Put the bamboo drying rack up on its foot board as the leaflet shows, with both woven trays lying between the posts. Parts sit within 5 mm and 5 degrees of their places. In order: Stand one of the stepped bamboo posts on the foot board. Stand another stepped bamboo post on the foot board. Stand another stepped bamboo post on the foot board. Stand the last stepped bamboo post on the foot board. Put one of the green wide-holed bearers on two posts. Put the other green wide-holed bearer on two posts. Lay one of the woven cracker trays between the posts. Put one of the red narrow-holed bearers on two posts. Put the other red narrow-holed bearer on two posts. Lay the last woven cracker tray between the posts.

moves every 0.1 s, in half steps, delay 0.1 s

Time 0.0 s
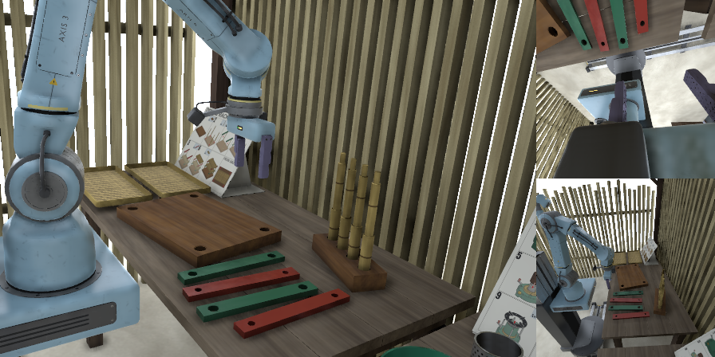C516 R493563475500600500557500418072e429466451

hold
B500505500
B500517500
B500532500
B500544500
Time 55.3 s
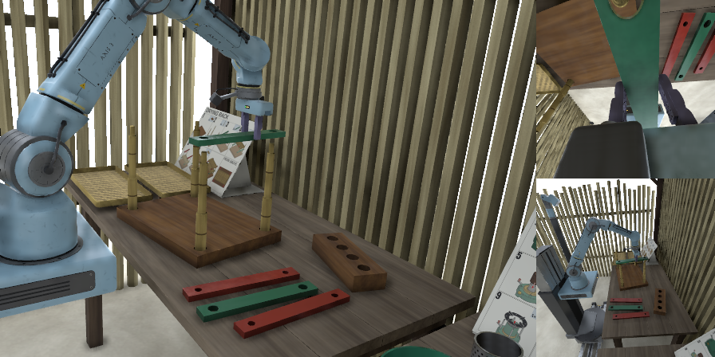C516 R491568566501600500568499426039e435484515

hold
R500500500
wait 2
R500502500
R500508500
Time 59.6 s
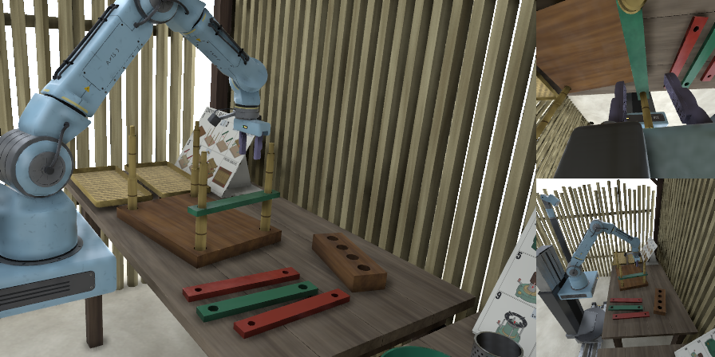C516 R490571566501600500568499427048e436486517

R518434447
R527468420
R530500407500502500500
R532522403
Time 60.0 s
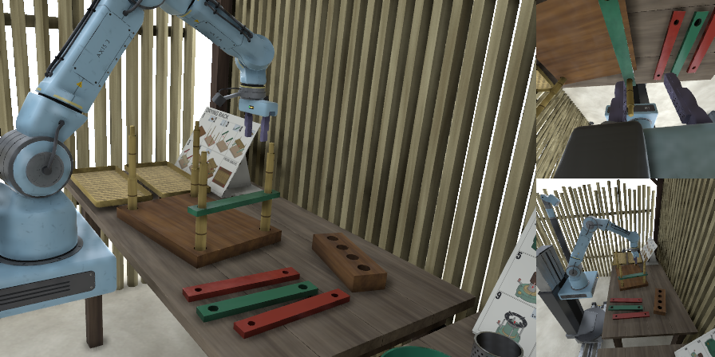C516 R496566548501600500568499426048e434480507

R532532407
R529550415
R526566422
R523580434500502500500
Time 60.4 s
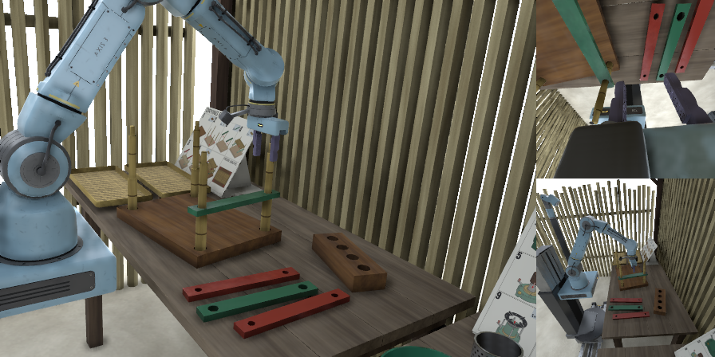C516 R502578530501600500568500426048e439480501

R520586441
R519590445
R518590447500502500500
R517590449
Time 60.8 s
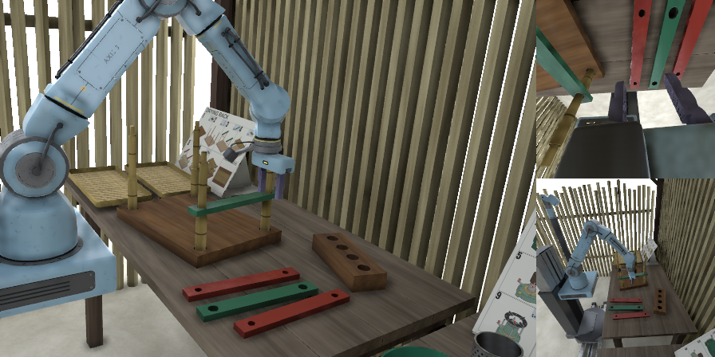C516 R506595519500600500567500426048e450487500

R517588449
R518590447
R517588449498502499500
R517588449
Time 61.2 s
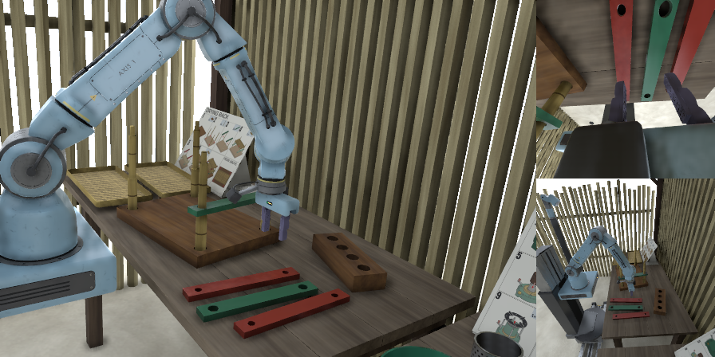C516 R509615508500600499566500425048e464497497

R516580452
R512564462
R509546473
R505522487
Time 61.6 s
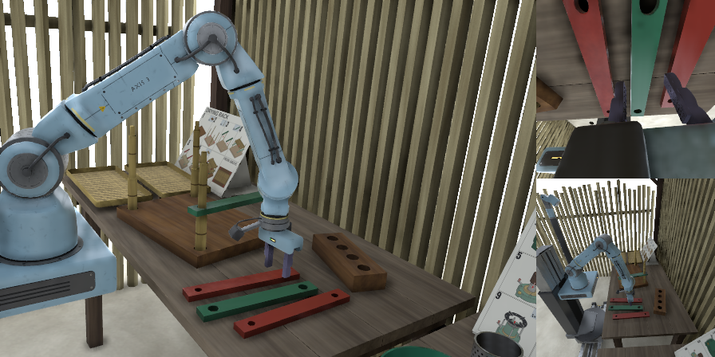C516 R512630499500600499566499425048e473506493

hold
hold
hold
hold
R498514499500508500500
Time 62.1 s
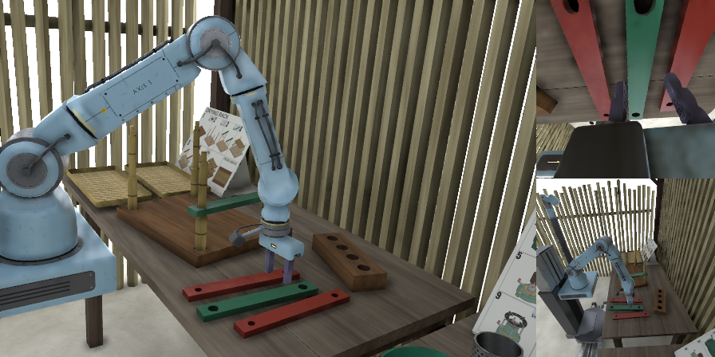C516 R512631499501600499566499425048e474507493

R498532499502514501500
R498546499502518501500
R498550499500520500500
R500542500500516500500
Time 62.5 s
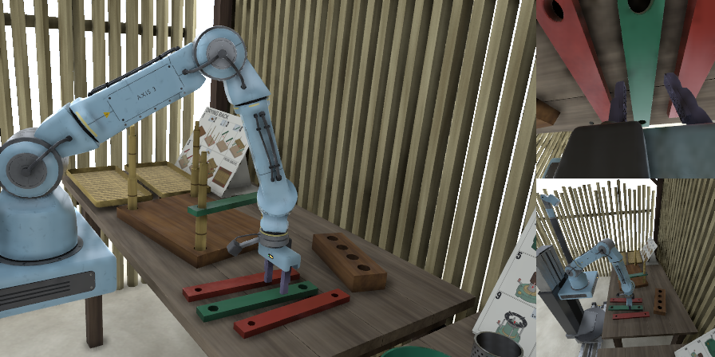C516 R512639498500600500556500417048e478513494

R500530500500512500500
R500516500
hold
hold
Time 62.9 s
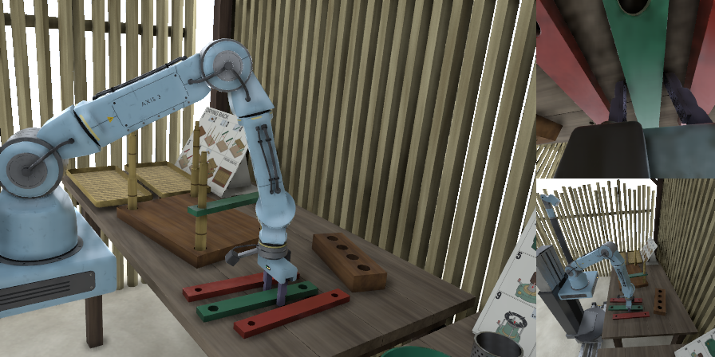C516 R512644499500600500551500414048e480517495

R501498498500500500460
R500500500500500500460
R500500500500500500460
R500500500500500500490
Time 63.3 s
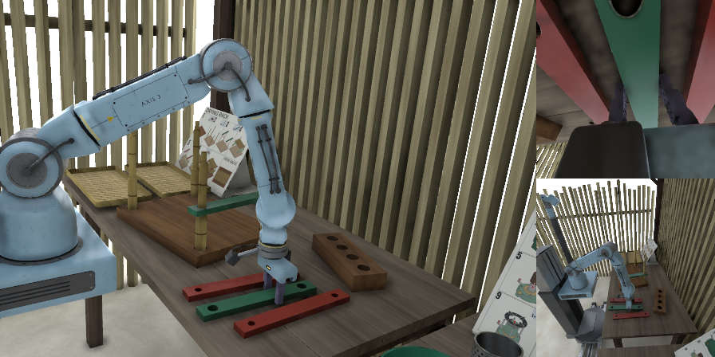C516 R512643498500600500551500414040e480517495

R500500500500500500490
R500500500500500500490
hold
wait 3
R500480500
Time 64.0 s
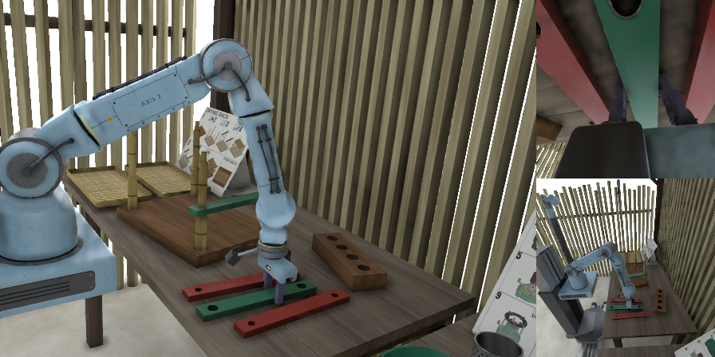C516 R512643498500600500552500414039e480517495

R499456502
R496428505
R493408512
R487398521500498500500e437426517
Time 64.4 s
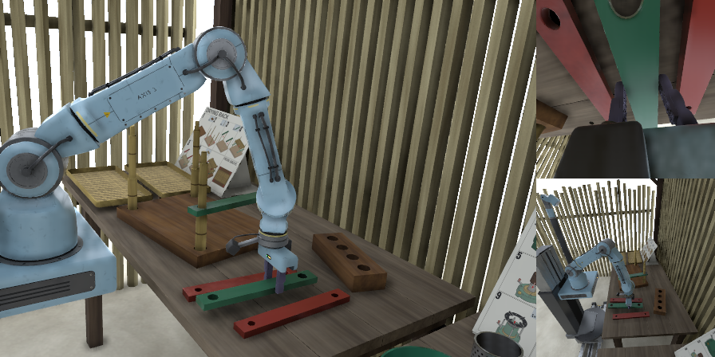C516 R511632499500600500551500414039e472505495

R482398527500496500500e432430517
R481398529
R481396529499496502500
R481400531499496502500
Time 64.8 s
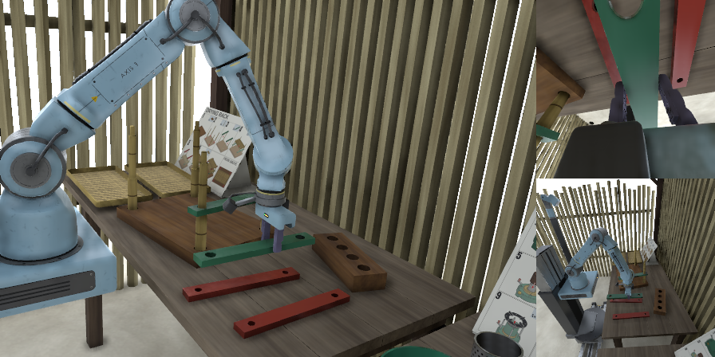C516 R508609505501600500553500415039e457490497

R481400529500496500500
R481398529500496500500
R481398531
R477404538499496502500
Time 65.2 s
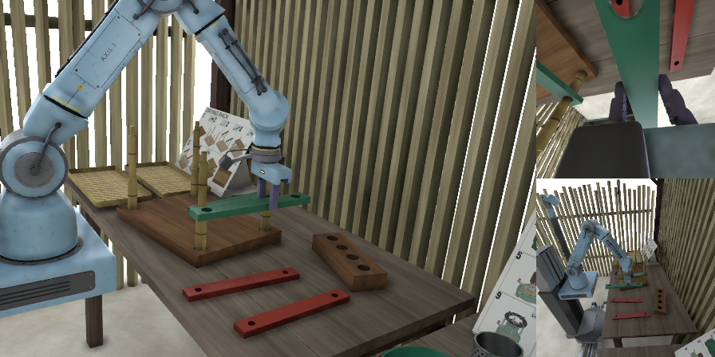C516 R503587512501600500555500417039e442480496

R473410545
R464424561500496500500
R454440574500496500500
R447464584500496500500
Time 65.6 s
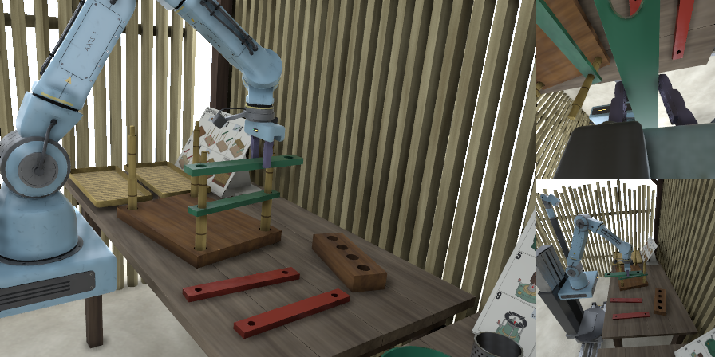C516 R495567525500600500558500418039e430475496

R443480589500496500500
R443492589500496500500
R442498591500496500500
R442502591
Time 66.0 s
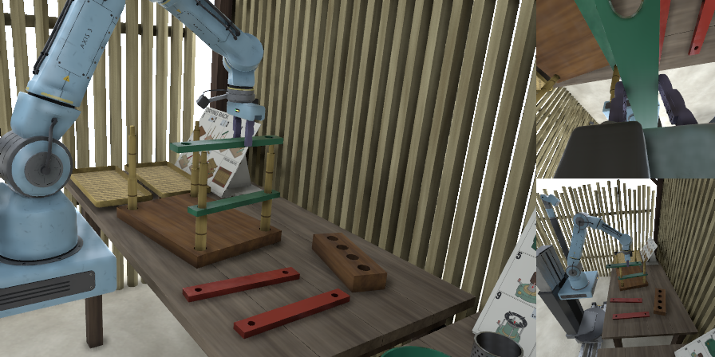C516 R484564543501600500560499420039e425474501

R442500593499496502500
R442500591
R442502593500496500500
R443500589
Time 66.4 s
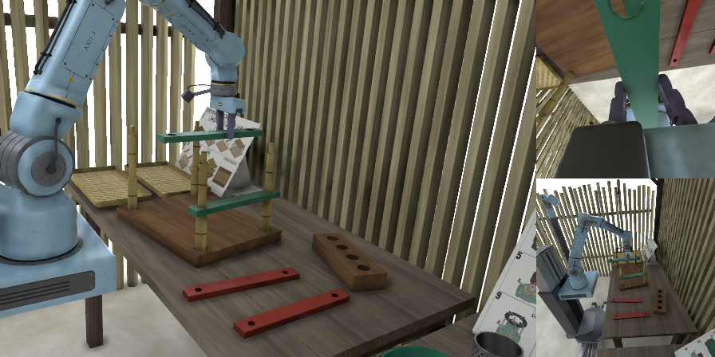C516 R472565563500600499561499421039e422477510

R441500590502496501500
R442500591
R442500591500496500500
R442500591
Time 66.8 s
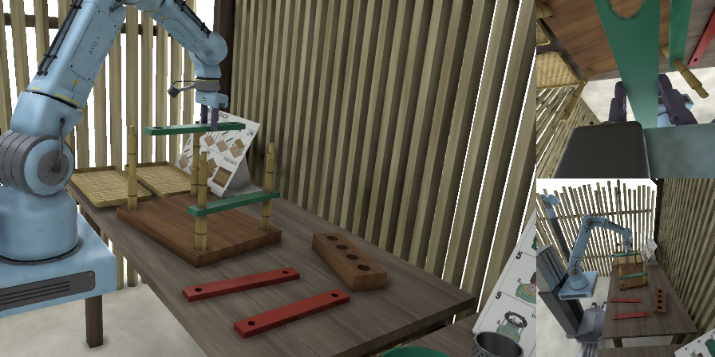C516 R457565586500600500564500423039e420481521

R442500591500496500500
R442500593
R442502591500498500500
R442502591502496501500
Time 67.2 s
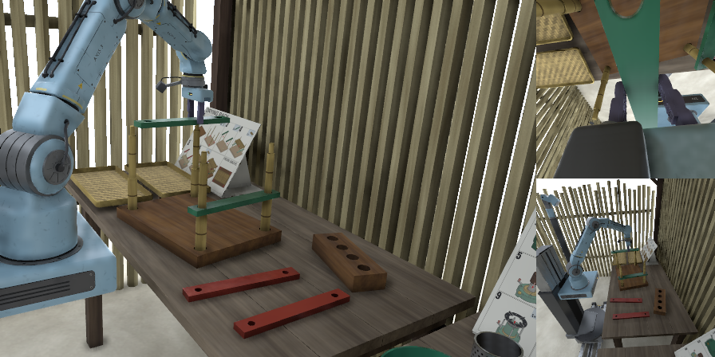C516 R446565604501600499565499424039e416489533

R442500591
R443500589500498500500
R446504582500496500500
R463516558
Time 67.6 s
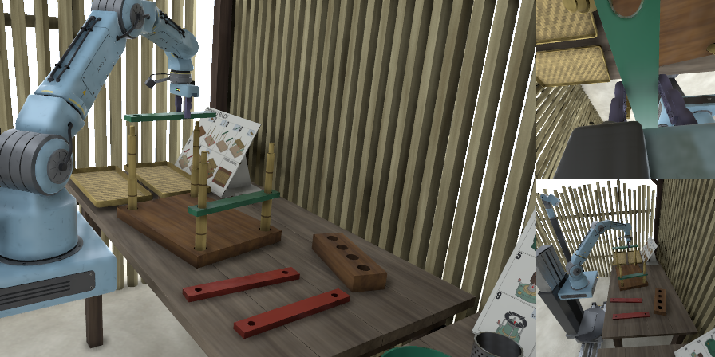C516 R434565623501600499567499426039e412502547

R481526531
R494520510
hold
hold
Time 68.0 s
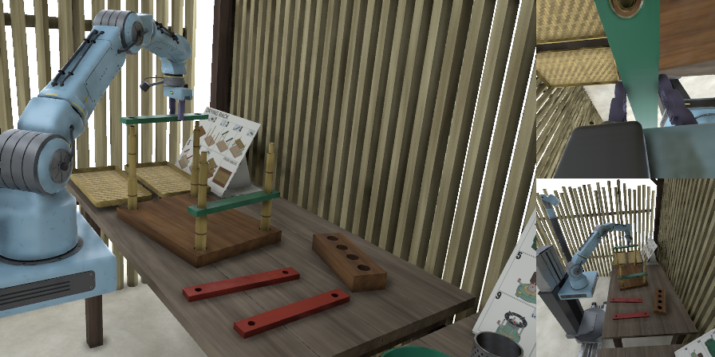C516 R430569630500600500568500426039e411506551

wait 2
R500502500
R501508498
R501520498
R501530498
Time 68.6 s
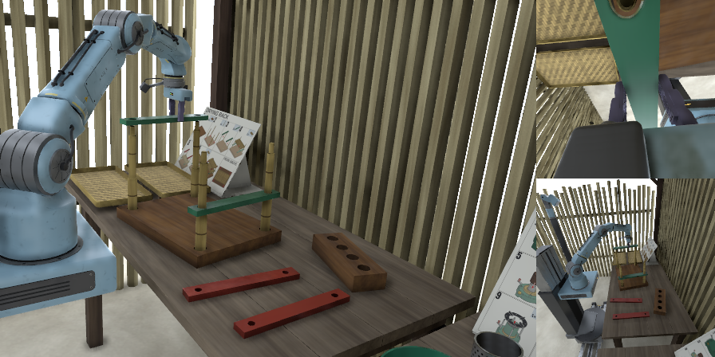C516 R430571630500600500568500427039e412506551

R500536500
R500536500
R500536500
R500532500
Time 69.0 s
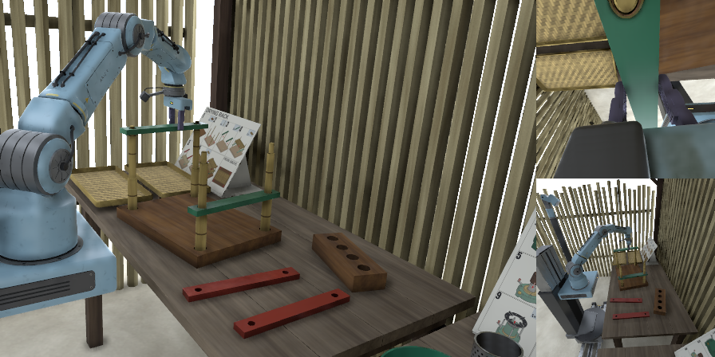C516 R430578629500600500568500427039e412508552

R500520500
hold
hold
R500514500
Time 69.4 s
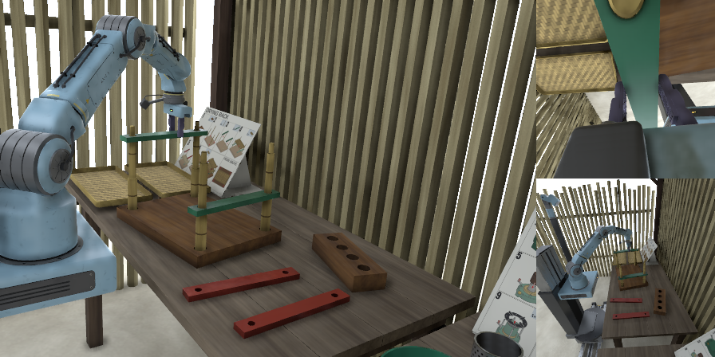C516 R430582629500600500568500426039e412508553

R500532500
R498554499
R499570497
R500576500
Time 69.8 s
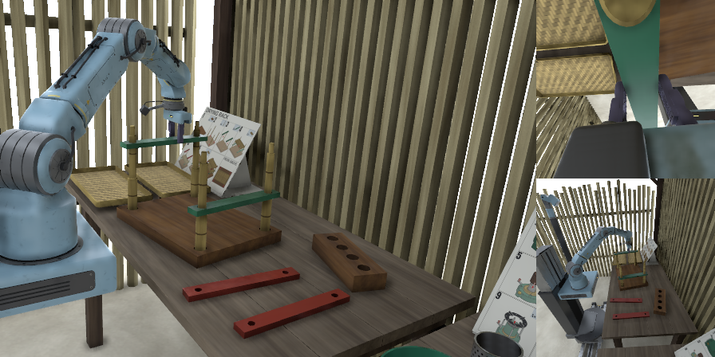C516 R429591629500600500568500427039e413512555

R500576500
R500562500501498498500
R501548498
R500532500
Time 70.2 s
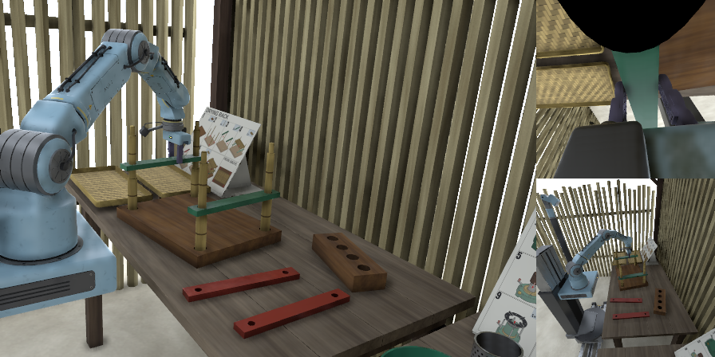C516 R430606629501600500568499427039e414518558

R500522500
R498512499
R500504500500500500510
R500500500502500501509
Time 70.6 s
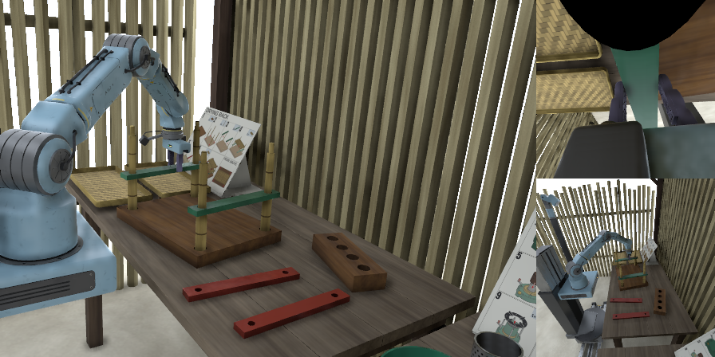C516 R429610629501600500568500427039e414519559

hold
hold
hold
hold
R499480502
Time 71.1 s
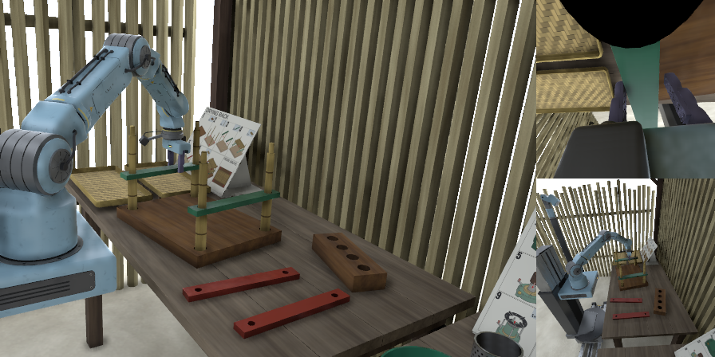C516 R429610629501600501568500427048e414519559

R496456505
R496426505
R498404504
R499392502
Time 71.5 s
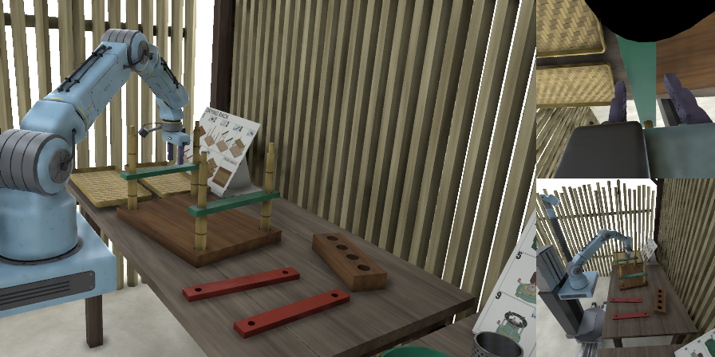C516 R429596630501600501568500427048e413513555

R500390500
R500392500
R499396502
R497420501
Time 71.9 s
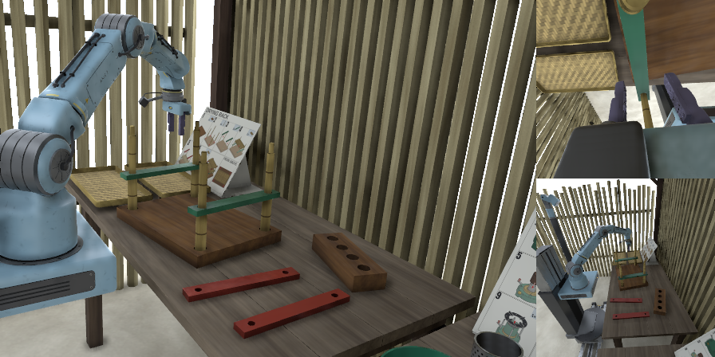C516 R429574630501600501568500427048e411506551

R499446502
R502472501
hold
hold
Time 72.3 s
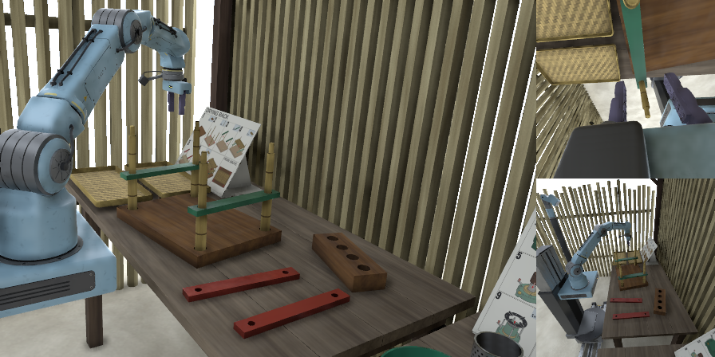C516 R429564630501600501568500427048e411505550

R500502500
B500501500
B500508500
B500520500
B500534500
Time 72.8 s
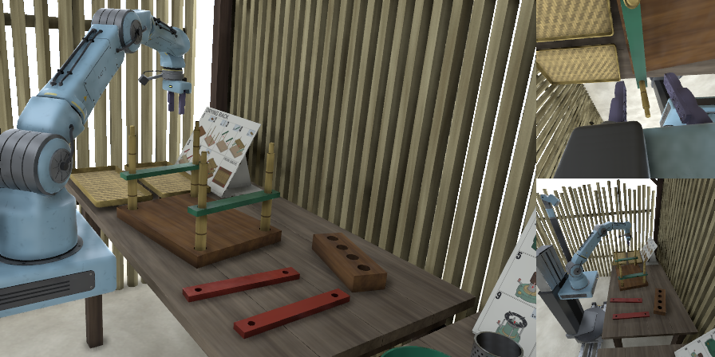C516 R428564632501600501568501427048e409505553

B500546500
B500554500
B501557500
B501556500
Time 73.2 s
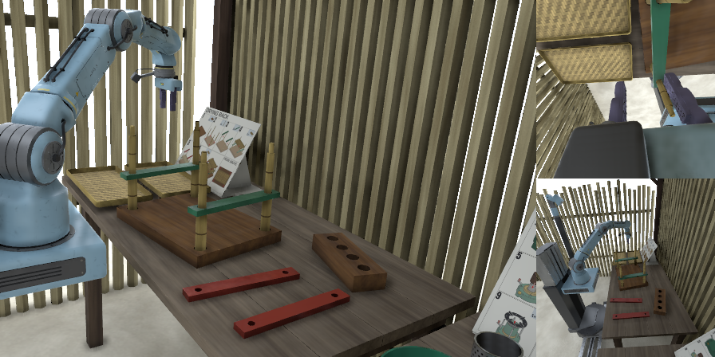C516 R415564649501600501568500427048e396505572

B499551500
B499543500
B501529500
B501516500
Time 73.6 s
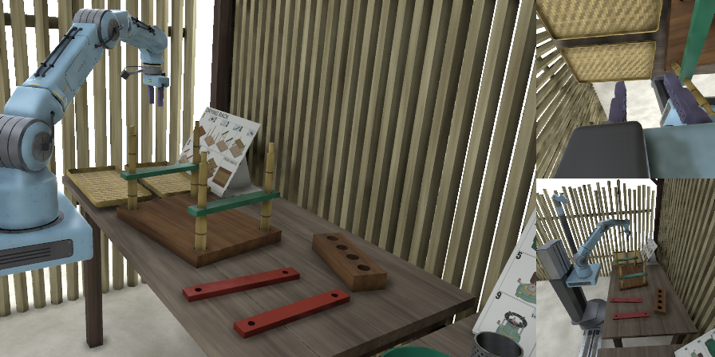C516 R403564667501600501568500427048e385505587

hold
R499498497500500500500
hold
hold
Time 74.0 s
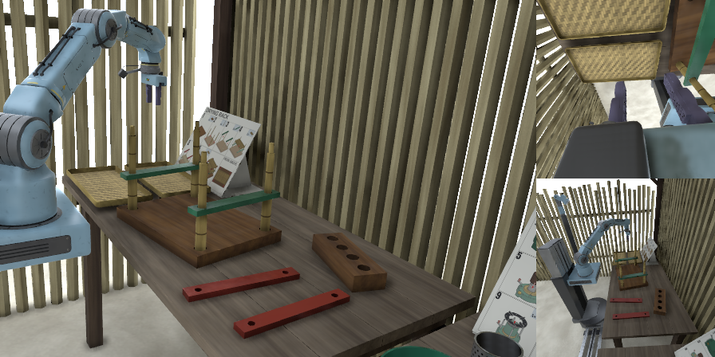C516 R402564668501600501568500427048e384505588

hold
hold
R482502492500492500497
R459502485500484500492
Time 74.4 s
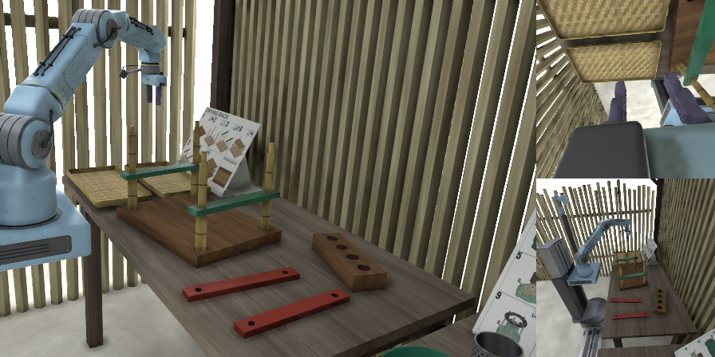C516 R401565668501600501570500429046e384504587

R432500476500476500500
R415504469500468500494
R404504464500464500500
R401504463500462500495
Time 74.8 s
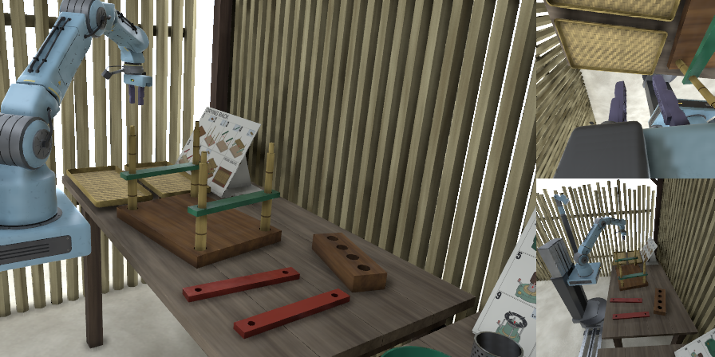C516 R381565661500600501586500449032e376496581

R404506464500462500500
R408508466498462499496
R414518468498462499500
R425532473500462500500
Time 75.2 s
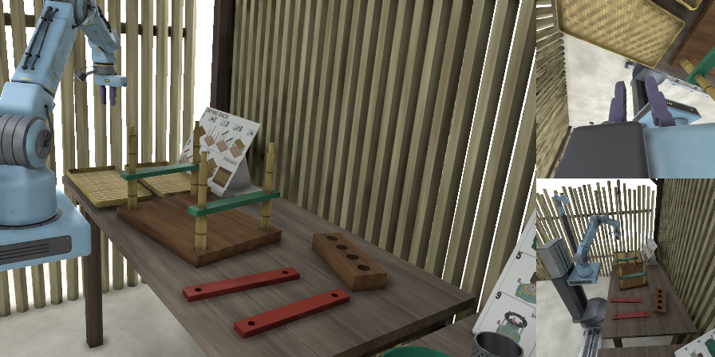C516 R363568654501600501596500472025e369490576

R439550479500462500500
R453562483500462500497
R464578487500462500500
R475588492500462500500
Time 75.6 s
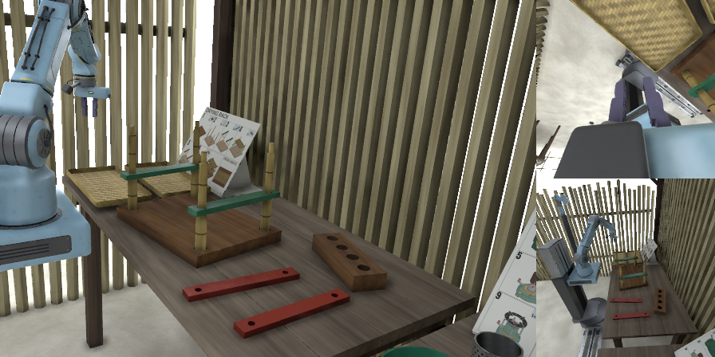C516 R351584650500600501600500505022e367492579

R485598494500462500500
R489602495500462500500
R489604495500464500500
R487602495500464500500
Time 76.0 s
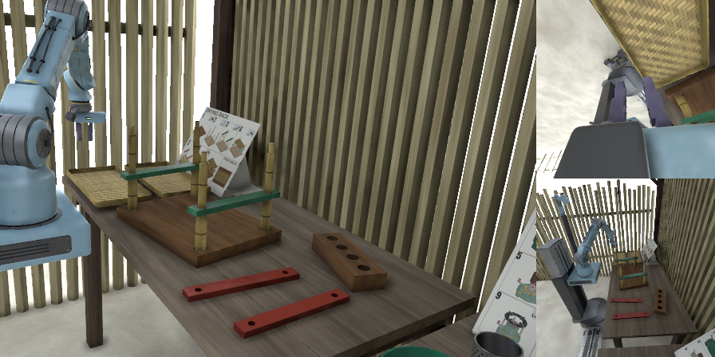C516 R349604649500600500595500530022e367502587

R489600495500464500500
R491596496500464500500
R491576496500472500500
R493554497500480500500
